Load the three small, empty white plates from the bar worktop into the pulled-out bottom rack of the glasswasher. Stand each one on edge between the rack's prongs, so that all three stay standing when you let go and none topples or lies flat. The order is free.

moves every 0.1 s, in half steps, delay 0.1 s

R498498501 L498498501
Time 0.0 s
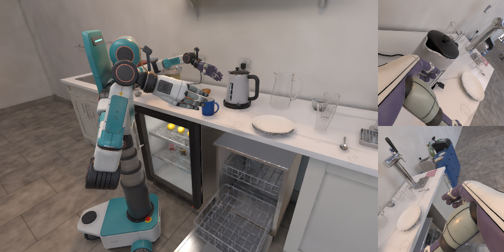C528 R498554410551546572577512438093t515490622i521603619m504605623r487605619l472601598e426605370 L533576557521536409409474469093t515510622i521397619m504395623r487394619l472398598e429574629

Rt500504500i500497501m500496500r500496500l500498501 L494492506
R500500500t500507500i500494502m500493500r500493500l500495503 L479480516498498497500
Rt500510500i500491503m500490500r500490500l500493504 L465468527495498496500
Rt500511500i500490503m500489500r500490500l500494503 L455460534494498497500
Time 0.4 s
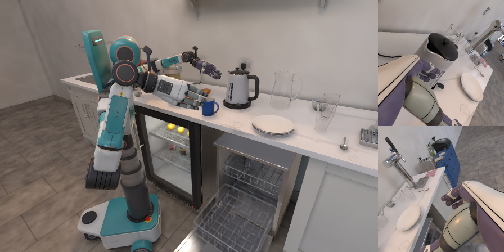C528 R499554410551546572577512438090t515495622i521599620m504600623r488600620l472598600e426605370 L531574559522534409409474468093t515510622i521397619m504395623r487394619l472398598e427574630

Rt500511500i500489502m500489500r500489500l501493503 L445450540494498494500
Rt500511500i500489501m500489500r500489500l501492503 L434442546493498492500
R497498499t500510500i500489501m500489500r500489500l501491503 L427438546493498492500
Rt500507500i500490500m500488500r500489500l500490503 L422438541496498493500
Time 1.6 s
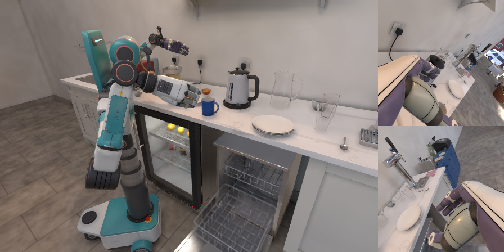C528 R499554410551546572577512438041t515518622i521574623m504573623r488575620l472576607e426605370 L477536575531527409407491466093t515510622i521397619m504395623r487394619l472398598e375571629

Rt501516497i500493499m500496499 L419464470510502494500
Rt500501500i500500501m500501500 L431472470510502497500
Rt500498501i500501501l501498500 L447480475508502498500
Ri500504500m500503500 L459484480505502497500
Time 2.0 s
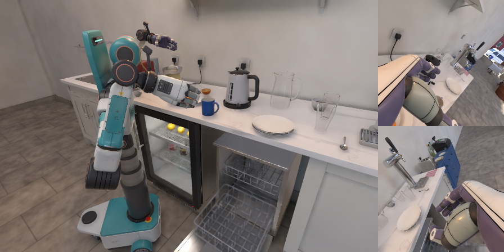C528 R499554410551546572577512438034t515524621i521573624m504573623r488575620l472576607e426605370 L462530569531532411406496466093t515510622i521397619m504395623r487394619l472398598e369573626

Rm500501500 L472490486503502498500
L490496494
L500498500
hold
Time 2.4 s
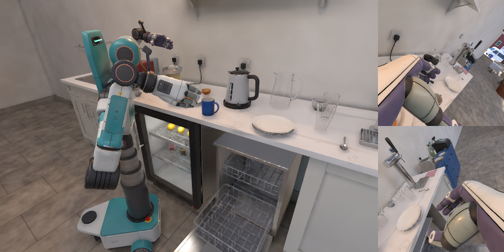C528 R499554410551546572577512438038t515521622i521574623m504574623r488575620l473574607e426605370 L459529568531533411406497466093t515510622i521397619m504395623r487394619l472398598e368573626

hold
hold
hold
R496498497
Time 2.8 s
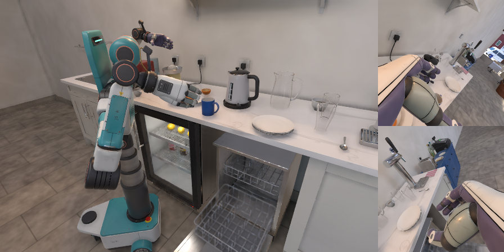C528 R499554410551546572577512438038t515521622i521574623m504574623r488575620l473574607e426604370 L459529568531533411406497466093t515510622i521397619m504395623r487394619l472398598e368573626

hold
hold
hold
R500500500
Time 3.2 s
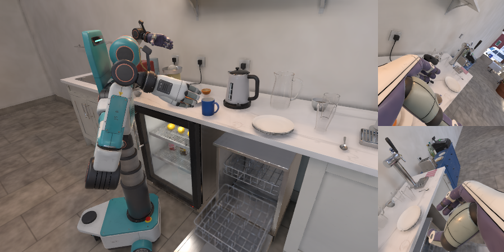C528 R498554410551546572577512438038t515521622i521574623m504574623r488575620l473574607e426605370 L459529568531533411406497466093t515510622i521397619m504395623r487394619l472398598e368573626

R503500496
R509500491499500498500e509506504
R515498485498498497500e515508506
R521498481496498497500e519508505
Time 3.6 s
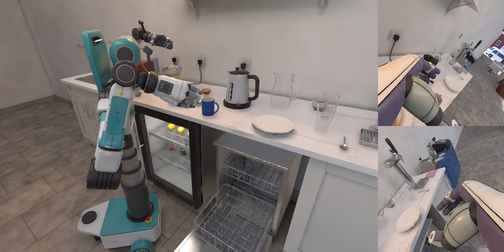C528 R500554409551546572578511438038t515521622i521574623m504574623r488575620l473574607e427605371 L459529568531533411406497467093t515510622i521397619m504395623r487394619l472398598e368573626

R528500477495498496500e525510509
R535500473494496494500e533512514
R543502471493494495500e538512515
R549504473491494496500e544510517
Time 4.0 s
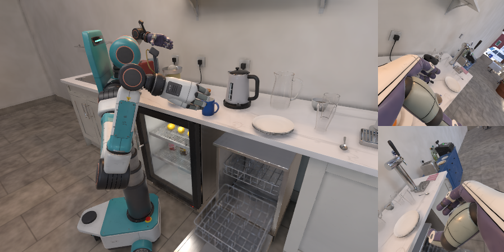C528 R507554403551547572580506440038t515521622i521574623m504574623r488575620l473574607e432607372 L459529568531533411406497466093t515510622i521397619m504395623r487394619l472398598e368573626

R554506474488492495500e549508518
R561506477486492496500e556504522
R566506483484490495500e559500524
R572510494481488495500e564498528
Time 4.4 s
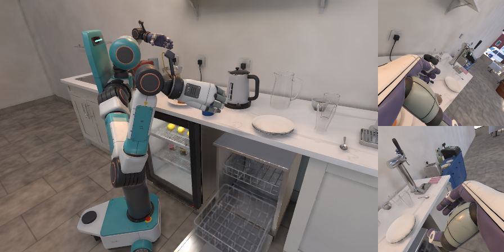C528 R519556398547553571584498445038t515521622i521574623m504574623r488575620l473574607e443608376 L459529568531533411406497466093t515510622i521397619m504395623r487394619l472398598e368573626

R582514507479484496500e569496533
R591518523475480496500e575492540
R596520545469474494500e581490551
R604524575466468492500e585490562
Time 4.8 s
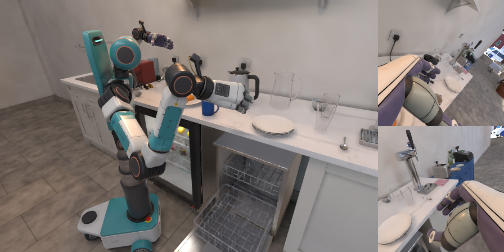C528 R538560400539564566591487460038t515521622i521574623m504574623r488575620l473574607e458607383 L459529567531534411406497466093t515510622i521397619m504395623r487394619l472398598e369573626

R609524604462462489500e587486573 L498500501
R605520622459460488500e585478578
R590508628457460485500e578470578
R575496630455462482500e567464575
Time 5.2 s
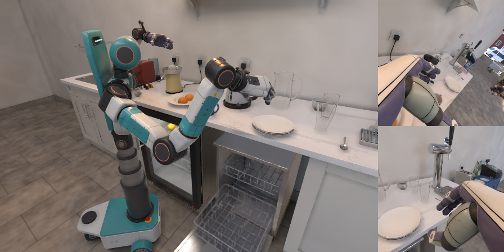C528 R560565423525580554596474493038t515521622i521574623m504574623r488575620l473574607e477603398 L459529568531533411406497466093t515510622i521397619m504395623r487394619l472398598e368573626

R563488625455464482500e558456571
R550484614458468482500e548456565 L500498500
R536482601462472482500e538462559 L497500499
R526482584468476484500 L497500499
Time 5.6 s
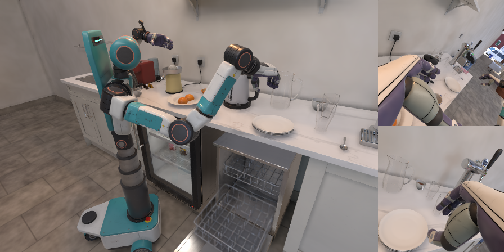C528 R573563447525592532590466528038t515521622i521574623m504574623r488575620l473574607e490593413 L459529568531533411406497467093t515510622i521397619m504395623r487394619l472398598e368573626

R518482565473482488500
R512486546481488490500
R507492528489492492500
R502496512
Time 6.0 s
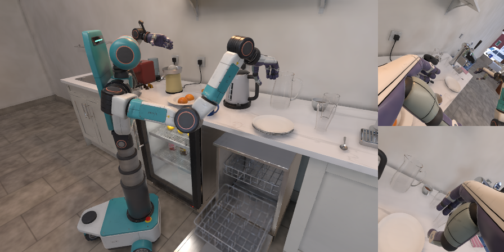C528 R577560460530594517582466546038t515521622i521574623m504574623r488575620l473574607e496586423 L459529568531533411406497466093t515510622i521397619m504395623r487394619l472398598e368573626

hold
R498500501500500500500 L500498500
hold
hold
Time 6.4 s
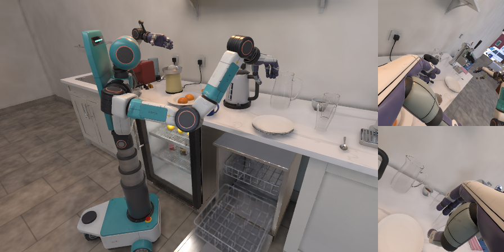C528 R577560461530594517581466547038t515521622i521574623m504574623r488575620l473574607e496586423 L459529568531533411406497467093t515510622i521397619m504395623r487394619l472398598e368573626

Le491494496
Le474480487
Le463468479
Le457466476
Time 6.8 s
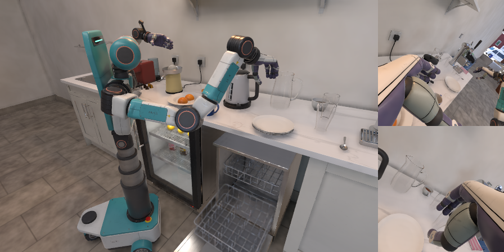C528 R577560461530594517581466547038t515521622i521574623m504574623r488575620l473574607e496586423 L459529568531534411406497467093t515510622i521397619m504395623r487394619l472398598e364569624

Le458464473
Le457460469
Le459460468
Le463458466
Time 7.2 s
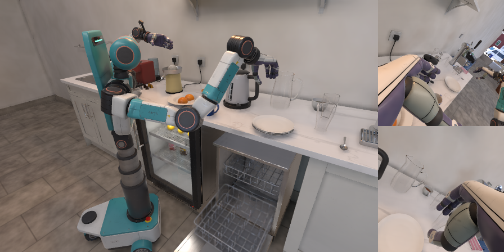C528 R577560461530594517581466547038t515521622i521574623m504574623r488575620l473574607e496586423 L459529568531534411406497467093t515510622i521397619m504395623r487394619l472398598e357563619

Le473464472
hold
hold
hold
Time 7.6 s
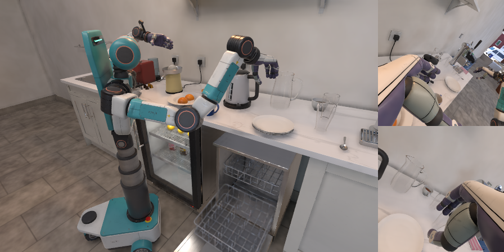C528 R577560461530594517581466547038t515521622i521574623m504574623r488575620l473574607e496586423 L459529568531534411406497467093t515510622i521397619m504395623r487394619l472398598e351556614

R500502500 L500502500e504506503
R500512500e504514503 L500512500e510526510
R502526499e505528502 L502526499e517544514
R503540501e506540499 L503538501e518554511
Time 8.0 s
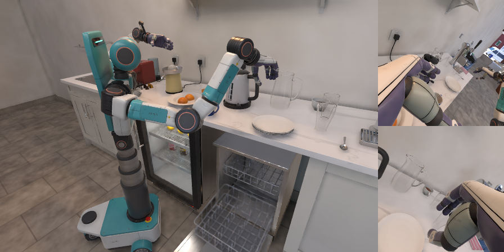C528 R577562461530594517581466547038t515521622i521574623m504574623r488575620l473574607e496587423 L459531568531533411406497466093t515510622i521397619m504395623r487394619l472398598e352559615

R502548499501500502500e505548497 L502546499501500502500e514558508
R499550498e505550497 L499546498e510558506
R500544500e505546497 L500542500e508552502
R500536500e508540498 L500536500e508546502
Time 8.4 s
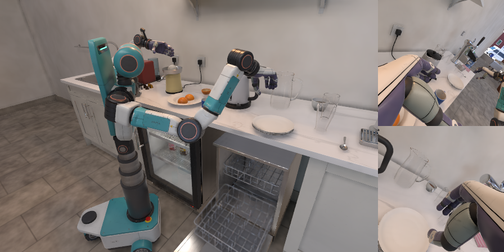C528 R578573461529594517582466547038t515521622i521574623m504574623r488575620l473574607e497597423 L459541568531534411406497466093t515510622i521397619m504395623r487394619l472398598e355571617

R500534500e508540498 L500536500e507546501
R500538500e508544498 L500540500e507548501
R500538500e508544498 L500538500e507548501
R499536498e510540497 L500534500e509546500
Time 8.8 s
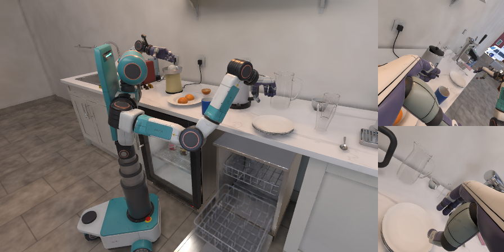C528 R578581461529594517582466547038t515521622i521574623m504574623r488575620l473574607e499607422 L460550568531534411406497466093t515510622i521397619m504395623r487394619l472398598e356581617

R499540498e510544497 L500540500e507550501
R500538500e510544497 L500540500e507550501
R498536501498500501500e510542497 L498536501e509548500
R497538499e510544497 L497538499e508550498
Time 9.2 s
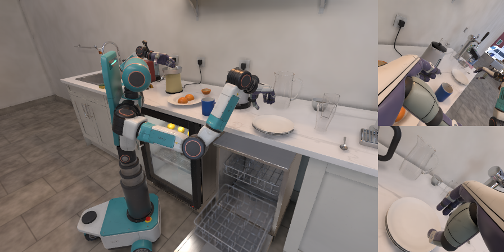C528 R578590461529594517582466547038t515521622i521574623m504574623r488575620l473574607e500617421 L460558568531534411406497466093t515510622i521397619m504395623r487394619l472398598e358592617

R498540501500500500500e510546497 L499540498e508550498
R500538500e509546495 L499540498e509550500
R497534499e509542495 L497536499e509550500
R496530500e511540496 L496532500e509548500
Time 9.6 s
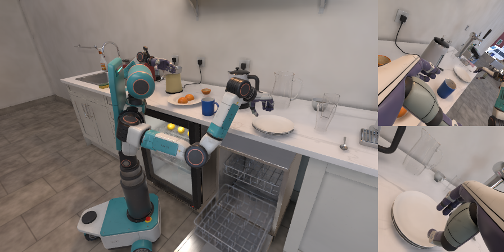C528 R578599461529594517582466547038t515521622i521574623m504574623r488575620l473574607e503629420 L459568568531534411406497466093t515510622i521397619m504395623r487394619l472398598e360606616

R497522499e514534497 L496526500e513546502
R497510499 L496514500e511530503
R497498499499500498500 L496502500499500498500e508512502
hold
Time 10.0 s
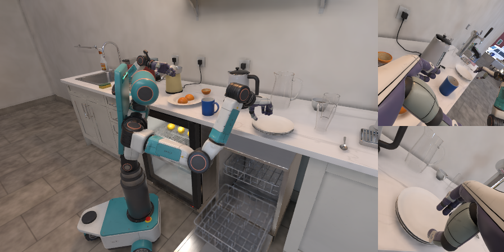C528 R578602461529594517582466547038t515521622i521574623m504574623r488575620l473574607e505633420 L459572568531534411406497466093t515510622i521397619m504395623r487394619l472398598e362612616

hold
L502502499
hold
R500506500499500503500i500499500
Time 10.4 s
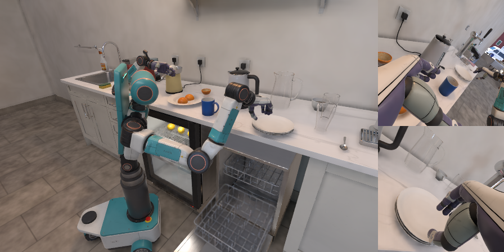C528 R577602461530594517581466547038t515521622i521574623m504574623r488575620l473574607e505633420 L459571568531533411406497466093t515510622i521397619m504395623r487394619l472398598e362613617

R504516503498500508500
R507526505493500513500
R509530509491500517500
R511534508489500518500
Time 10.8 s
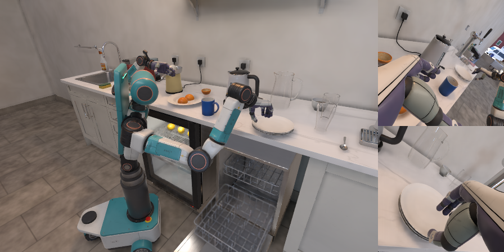C528 R578607461521597513584475548038t515521622i521573623m504574623r488575620l473574607e506632421 L459572568531533411406497466093t515510622i521397619m504395623r487394619l472398598e362613617

R511536508489500518500
R511536508489500518500
R511534508489500518500
R508530507491500517500
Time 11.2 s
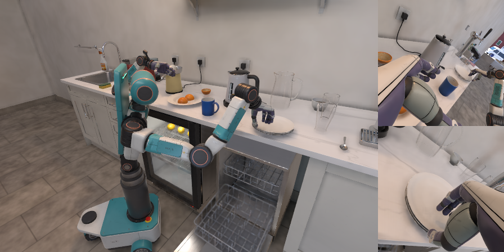C528 R580614463509599506586489549038t515521622i521573623m504574623r488575620l473574607e507630424 L459572568531533411406497466093t515510622i521397619m504395623r487394619l472398598e362613617

R505528504495500512500
R504524503497500506500
R502520499
R500518500
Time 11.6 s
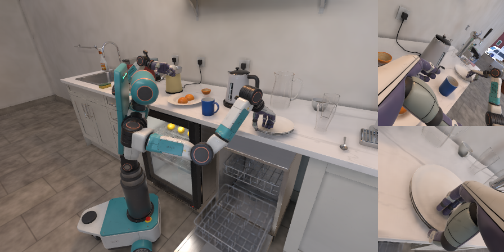C528 R581620463501600502587498550038t515521622i521573623m504574623r488575620l473574607e508629426 L459572568531533411406497466093t515510622i521397619m504395623r487394619l472398598e362613617

R500518500
R501520502
hold
hold
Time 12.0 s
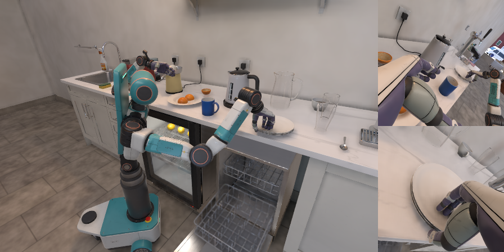C528 R581621463503600502587496550037t515521622i521573623m504573622r488575620l473574607e507631425 L458572568531533411406497466093t515510622i521397619m504395623r487394619l472398598e362613616

R496514500t500502500r500498500l499500501
R490508499t500504499i500498500m500498501r500496500l499498501
Rt500506499i500499500m500501501
R495508498499500503500t501514497i500494500m501497500r500497500l500497500
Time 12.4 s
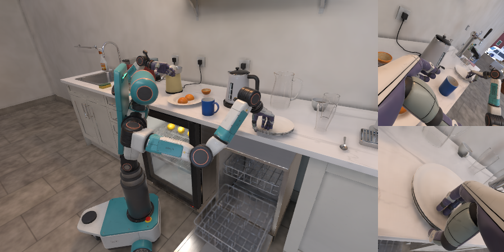C528 R580621463503600502587496550034t515524622i521572623m503574622r488571620l472573608e507631425 L459572568531533411406497466093t515510622i521397619m504395623r487394619l472398598e362613616

Rt502522493i500490499m501493499r500498500
R497508499500500500500t502523492i499488498m501491499r500498500l500498500
R497508499502500499500t503525489i499489497m500491498
R500508500502500499500t503525488i499488496
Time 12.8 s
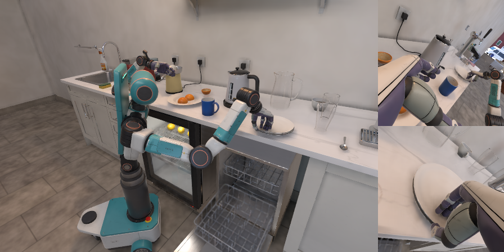C528 R580621463505600503587495549019t515533620i521566622m504567621r488569620l472570608e507633424 L458572568531533411406497466093t515510622i521397619m504395623r487394619l472398598e362613617

R500506500502500499500t504526488i500484496m500495499
R497506499501500497500i500483495r500496500l500496500
R496504497503500496500i500482495m500495499r500495500
R496504497505500493500t503525488i500481495m500493499r500495500l501496500
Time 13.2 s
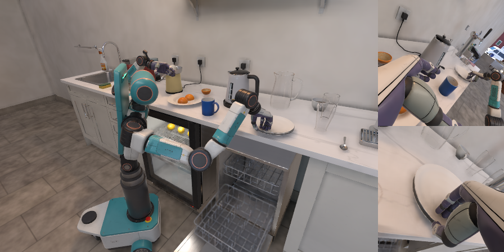C528 R579621463508600505586490549014t516536620i521564622m504566621r488568620l472567608e506635423 L458572568531533411406497466093t515510622i521397619m504395623r487394619l472398598e362613617

R496506497506500490500t503525487i500485496m500492498r500493498l501497500
R494504497506500490500t503526487m500493498r500492498
R494504497506500490500i499485496m500493498l500497500
R494504497508500489500t503525487i499484495m500492497r500496499
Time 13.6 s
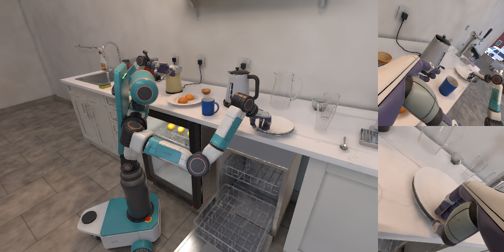C528 R579621462518598510585480549010t516539619i521563622m504564622r487564620l473564608e503640420 L459572568531533411406497466093t515510622i521397619m504395623r487394619l472398598e362613617

R490502494513500482500i499482495m500490497l500498500
R487502493516500475500
R490500494511500482500
Rt503521490i499481494m501489496l500499500
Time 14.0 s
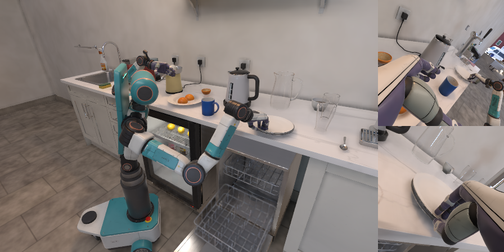C528 R577621462531593519581463546006t516542618i521563623m504564622r487562619l473562608e499648417 L459572568531533411406497466093t515510622i521397619m504395623r487394619l472398598e362613617

hold
hold
Rt503523488i499482494m500489496r500497499l500498500
R500502500500500500500
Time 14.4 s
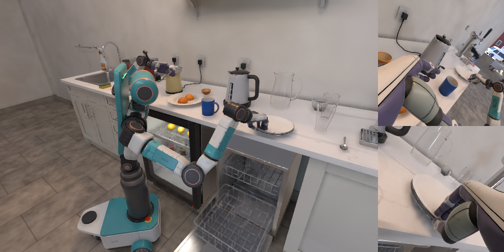C528 R577621462533593519580462546004t516542619i521560622m504562622r487561619l473562608e498649416 L459572568531533411406497466093t515510622i521397619m504395623r487394619l472398598e362613617

R496502497508500489500
R493500495514500476500
R490500494517500472500t503525486l500498500
R488496495517500470500
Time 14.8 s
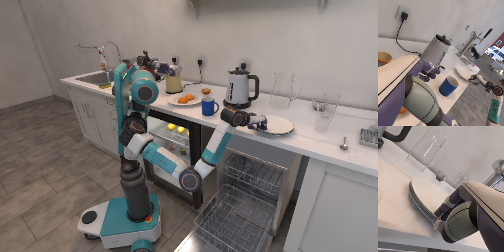C528 R577621461543586525575450543001t516543619i520558622m504559621r487559618l472560608e495654415 L459572568531533411406497466093t515510622i521397619m504395623r487394619l472398598e362613617

R488494495519500469500i500483494m501491497l500498500 L497498499
R490496494518502471500
R484494488516502475500t502522488i499481493m501490496r501499500l500499500
R475490484512500477500t502523488m501489496l500498500
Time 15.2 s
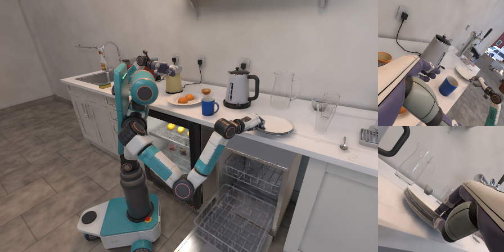C528 R575619461561571536562429534000t517545618i523558622m504558622r487559618l472558608e487666415 L459572567531533411406497466093t515510622i521397619m504395623r487394619l472398598e362612617

R470490483512500480500
R473492485511500482500
R482496492506500490500i499481493m500489495r500498499l500499500
hold
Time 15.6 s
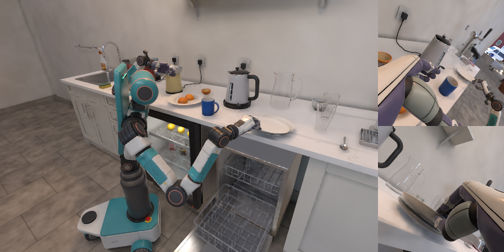C528 R570617457571558541550418528000t516546619i520558622m505558623r488559618l472556607e479674414 L459571567531533411406497466093t515510622i521397619m504395623r487394619l472398598e362612617

L498500501
hold
Rt503518491i503485495m500492496r500499500
Rt501506498i501495499m500497499r500499500
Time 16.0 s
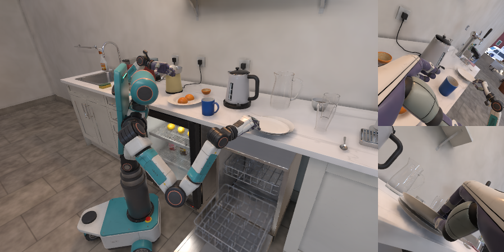C528 R569617457571557541550418528000t515545619i517556621m505557622r488558618l472555607e478675414 L459572568531533411406497466093t515510622i521397619m504395623r487394619l472398598e362613617

Rt500499500i499500500m500501500r500501500
Ri499501500l500501500
Rt500500499i499501500m500501500r500502500l500502500
Ri499502500m500501500r500502500
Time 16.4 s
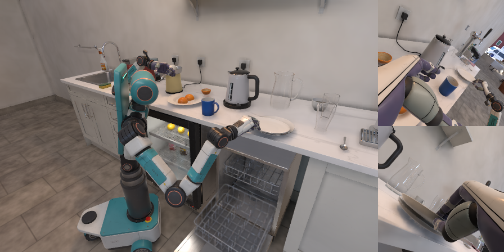C528 R569617457571558541550418528001t515542620i517557621m504558623r488559618l472556607e478675414 L459572568531533411406497466093t515510622i521397619m504395623r487394619l472398598e362613617

Rt500499499i499503500m500503500r500504500l500504500
Rt500492500i500507501m500506500r500506501l500508500
Rt500489501i502506501m500505500r500506501
Rt500490502l501505500
